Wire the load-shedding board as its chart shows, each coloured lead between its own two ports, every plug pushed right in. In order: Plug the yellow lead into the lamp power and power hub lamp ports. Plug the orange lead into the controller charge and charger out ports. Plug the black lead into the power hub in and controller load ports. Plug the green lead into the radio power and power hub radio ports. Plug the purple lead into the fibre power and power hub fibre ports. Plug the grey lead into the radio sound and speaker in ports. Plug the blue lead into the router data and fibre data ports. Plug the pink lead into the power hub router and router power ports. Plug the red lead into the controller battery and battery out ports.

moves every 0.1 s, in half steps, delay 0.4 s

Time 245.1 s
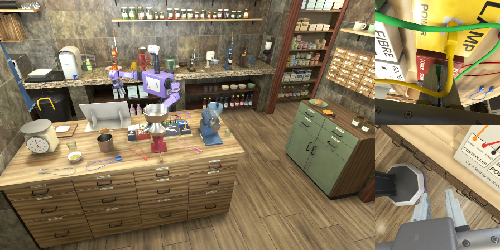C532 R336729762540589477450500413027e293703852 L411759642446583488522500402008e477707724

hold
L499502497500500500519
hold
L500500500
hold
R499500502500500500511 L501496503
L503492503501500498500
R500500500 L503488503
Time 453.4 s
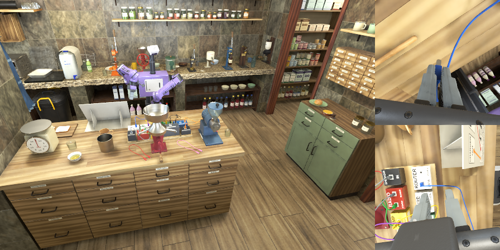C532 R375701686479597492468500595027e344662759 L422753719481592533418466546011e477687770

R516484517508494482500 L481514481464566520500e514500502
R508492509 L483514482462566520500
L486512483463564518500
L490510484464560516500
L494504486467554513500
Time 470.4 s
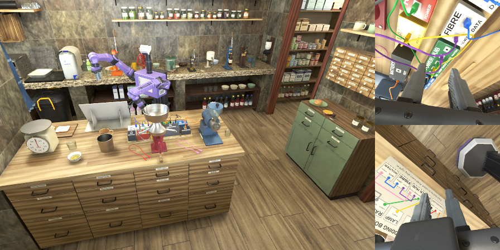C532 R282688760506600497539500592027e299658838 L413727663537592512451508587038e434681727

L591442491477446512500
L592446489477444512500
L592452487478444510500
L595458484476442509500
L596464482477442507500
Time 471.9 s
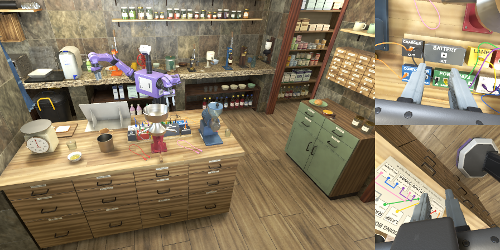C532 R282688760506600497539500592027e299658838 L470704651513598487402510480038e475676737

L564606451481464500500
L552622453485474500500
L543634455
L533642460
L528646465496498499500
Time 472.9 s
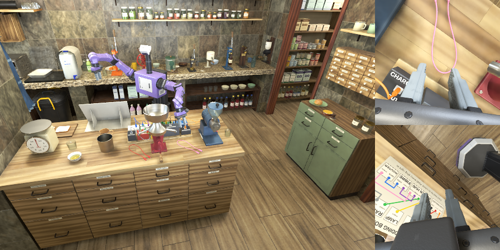C532 R282688760506600497539500592027e299658838 L494746633521594474421501439038e481696732

L504556499
L502536501
hold
hold
hold
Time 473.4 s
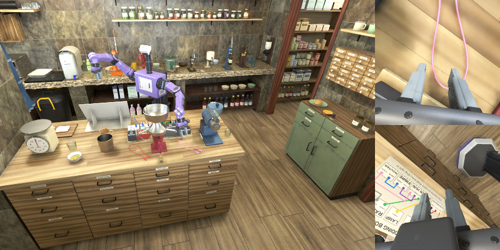C532 R282688760506600497539500592027e299658838 L497768631521594473421500439038e479705729

hold
L502514501500500500484
L504526501
L506534500
L506534500
L504530501
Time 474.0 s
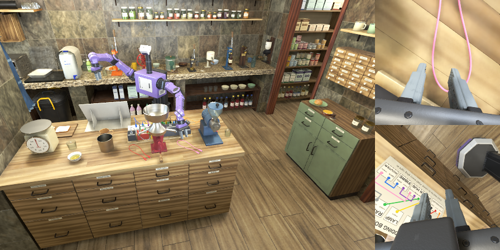C532 R282688760506600497539500592027e299658838 L497771631521594473421500439038e479707729

L502526501
L500522500
L500518500
L500512500
hold
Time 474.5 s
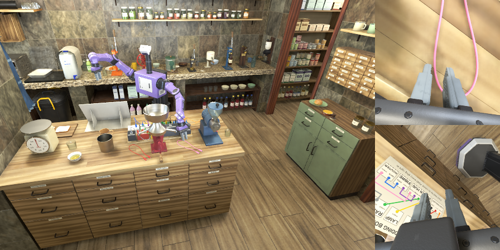C532 R282688760506600497539500592027e299658838 L498777631521594473421500439022e478710728

L500504500500500500478
hold
hold
hold
hold
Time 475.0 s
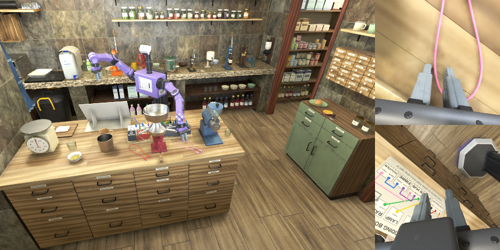C532 R282688760506600497539500592027e299658838 L498780631521594473421500439022e477711727

hold
L502498501
L502490501
L502484501
L500478500
L500474500
L500472500
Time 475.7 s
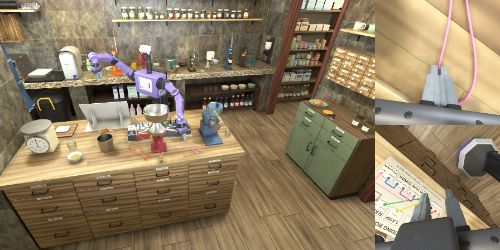C532 R282688760506600497539500592027e299658838 L498780631521594473421500439003e477711727

L500472500
L500472500
L499464502
L499454502
L499448502
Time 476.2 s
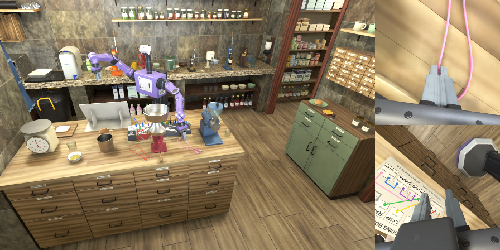C532 R282688760506600497539500592027e299658838 L498776631521594473421500439003e478710728

L501442503
L501424503
L501402503
L501386504
L500380508
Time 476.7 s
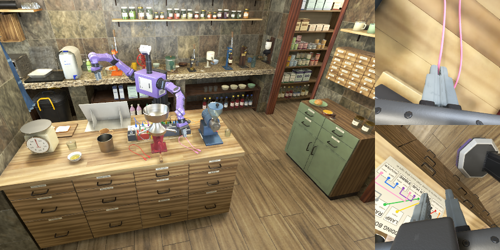C532 R282688760506600497539500592027e299658838 L498767631521594473421500439003e479706729

L502380507497502497500
L505382504489506495500
L509386499484510491500
L512392495478512489500
L514396490474514488500
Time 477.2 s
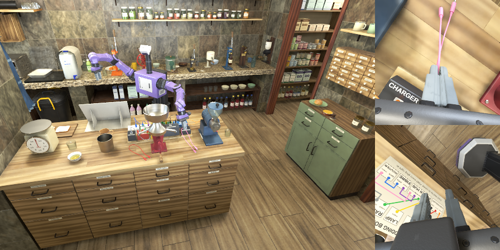C532 R282688760506600497539500592027e299658838 L499747632520594473420500439003e480699730

L516396484473514487500
L517398478471514485500
L520400477471512485500
L523402474469512484500
L525402472469512484500
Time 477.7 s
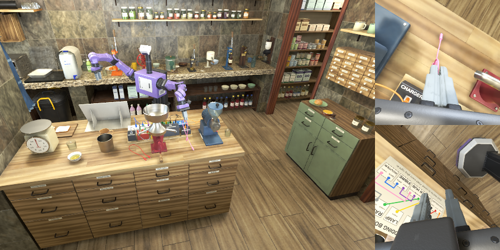C532 R282688760506600497539500592027e299658838 L501724631524588459416497446003e485693735

L529404469467512484500
L529406467467510484500
L530412465466510481500
L530420465466508481500
L531430468466508481500
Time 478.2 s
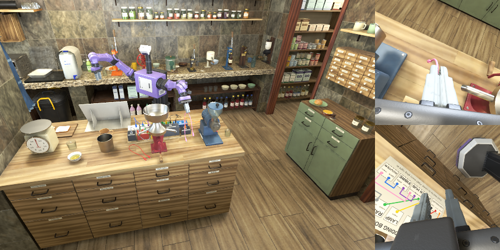C532 R282688760506600497539500592027e299658838 L505704626528575440411496454003e487690738

L530440472466506481500
L526454479468504482500
L519466485471504485500
L513480493480502490500
L505490497487502494500
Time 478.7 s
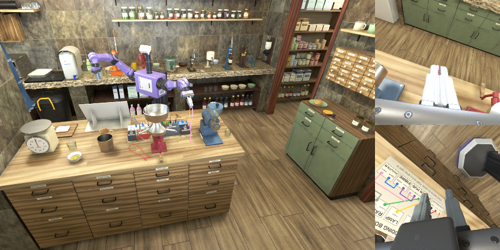C532 R282688760506600497539500592027e299658838 L510688620531558424408498460003e487688739

hold
hold
hold
hold
hold
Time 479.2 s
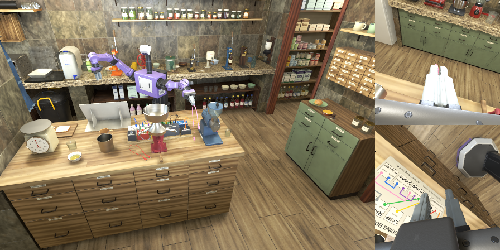C532 R282688760506600497539500592027e299658838 L514682617534540415407500463003e491692741

hold
hold
hold
hold
hold
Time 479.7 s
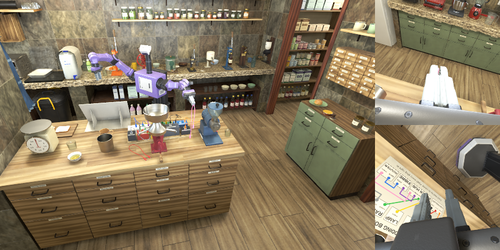C532 R282688760506600497539500592027e299658838 L514682617534539415407500463003e492693741

hold
hold
hold
hold
hold
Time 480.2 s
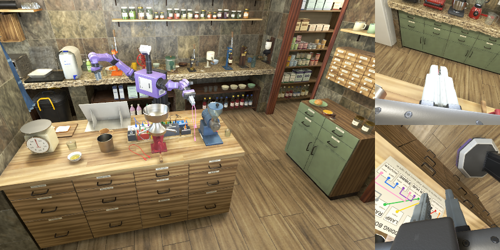C532 R282688760506600497539500592027e299658838 L514682617534539415407500463003e492693741

hold
hold
hold
hold
L488476498506502502500
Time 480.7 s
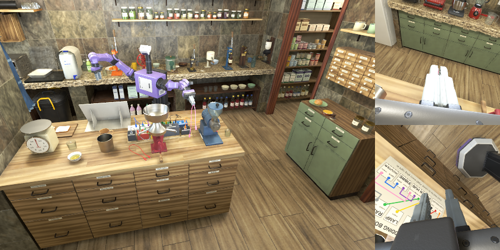C532 R282688760506600497539500592027e299658838 L514682617534539415407500463003e492693741

L472454502512504502500
L443432516516506503500
L420422534516508501500
L401422549516510501500
L394426557516512501500
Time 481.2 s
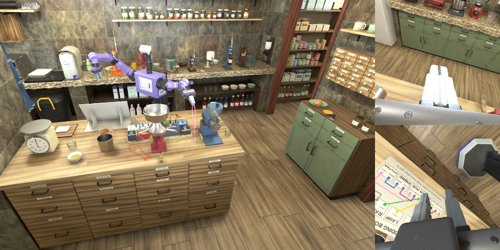C532 R282688759506600497539500592027e299658838 L514680616533541415407500463003e491692741

L387436559518514503500
L383444560518514502500
L377450560516514501500
L374456561516514501500
L372460563516516501500e477468505
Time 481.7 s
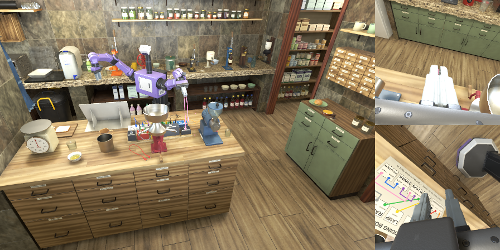C532 R282688760506600497539500592027e299658838 L497665624528550418405503470003e485681741

L372464563516516501500e472470504
L372470561515518500500
L372474561515518500500
L370478560516518501500
L370480562516518501500
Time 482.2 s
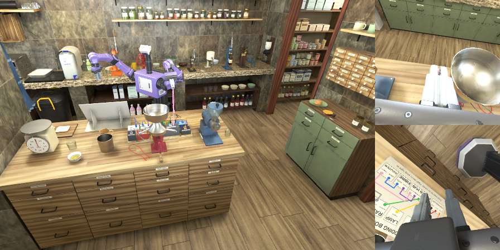C532 R282688760506600498539500592027e299658838 L472656636519560422402505480003e482673744

L372484563516520501500
L372488563516522501500
L373494563518522502500
L376500562518524502500
L376506562521526500500
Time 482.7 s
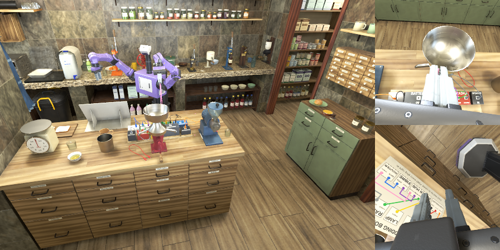C532 R282688760506600497539500592027e299658838 L448651647510567426401506492003e475666745

L380512561523526501500
L391516560522528503500
L407520557522528503500
L433524553522528505500
L458522548522524505500
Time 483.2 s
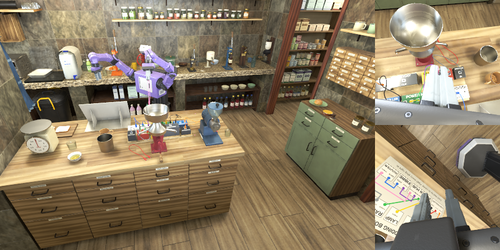C532 R282688760506600497539500592027e299658838 L420650661498576436401506510003e466660746

L479518533515516505500
hold
L498504508504504501500
L499500502
hold
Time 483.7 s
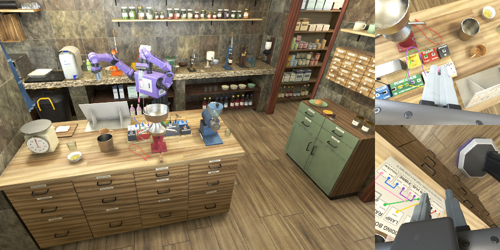C532 R282688760506600497539500592027e299658838 L404654672486585449404501529003e460658746

hold
hold
hold
B500500502
B500500507
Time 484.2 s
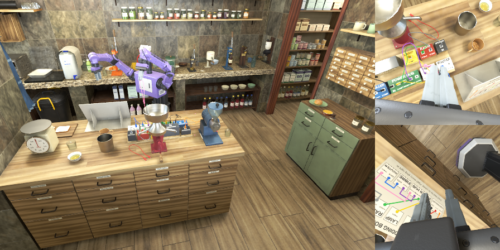C532 R282688760506600497539500592027e299658838 L403655673484586452405499531003e461659745

B500500515
B500500523
L504500499 B500500530
L506500500 B500500537
R503500499 B500500543
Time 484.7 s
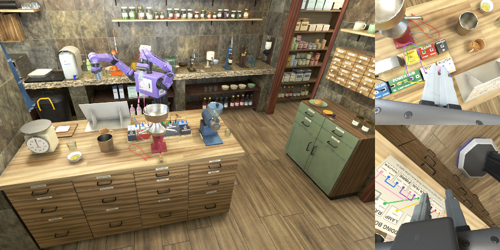C532 R283688758506600497538500592027e299658838 L405655673484586452405500530003e461659746

R503500499 B500500549
B500500555
L502500501 B500500561
B500500566
R503498499 L504500501 B500500570
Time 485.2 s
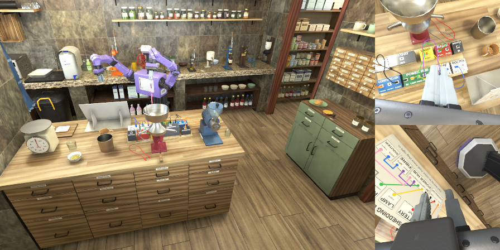C532 R295688743506600498526500597027e301658825 L428655675491586450401499517003e473659754

B500500574
B500500577
B500500580
R501500503 B500500582
B500500584
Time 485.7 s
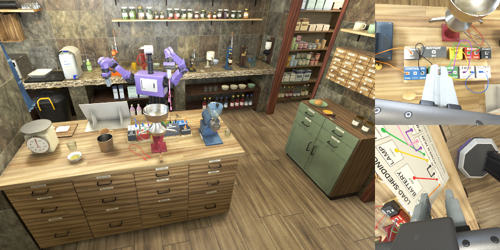C532 R322688719507600500502500600027e308658802 L468655686503586449400499493003e491659772

L501498503 B500500585
B500500585
B500500584
B500500583
B500500582
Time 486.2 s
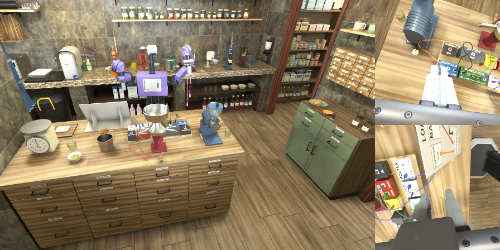C532 R359688702506600502474500597027e324658775 L508655710517586452406499466003e508659802

B500500579
B500500576
L498500499 B500500572
B500500568
B500500562
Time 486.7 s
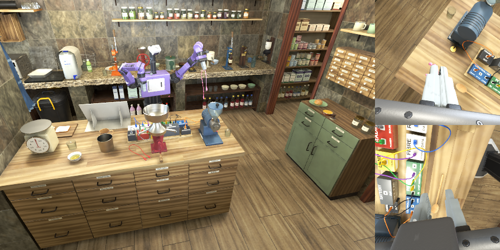C532 R409688695505600504443500582027e349658754 L547655753532586461423499436003e515659836

B500500557
B500500552
R496500499 B500500546
L499498497 B500500539
B500500532
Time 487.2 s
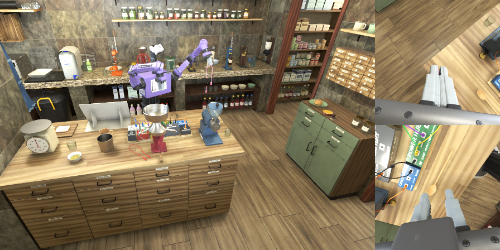C532 R443688701504600505425500567027e374658742 L563655789540586469440499420003e513659866

B500500525
L497500497 B500500518
R497500497 L497500495 B500500510
hold
hold
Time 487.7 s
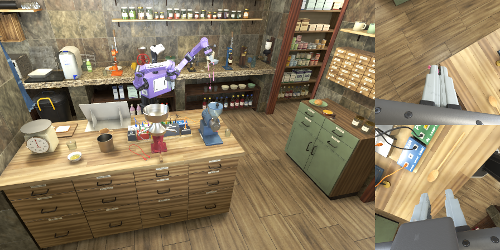C532 R465688709503600505416500554027e390658739 L570655816545586476454499411003e507659883

hold
hold
hold
hold
hold
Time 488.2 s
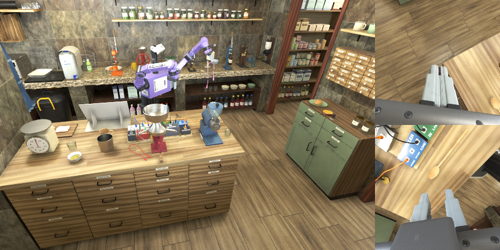C532 R470688711503600506414500550027e394658738 L570655821546586478457499410003e506659887

hold
hold
hold
hold
hold
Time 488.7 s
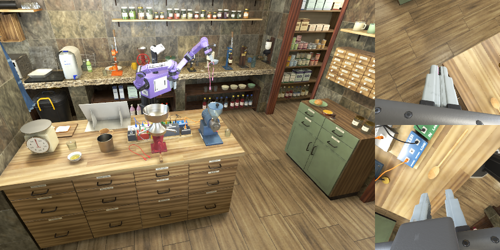C532 R470688711503600506414500551027e394658738 L570655821546586478457499410003e506659887

hold
hold
hold
L490508491500510500500
L482518478501520503500
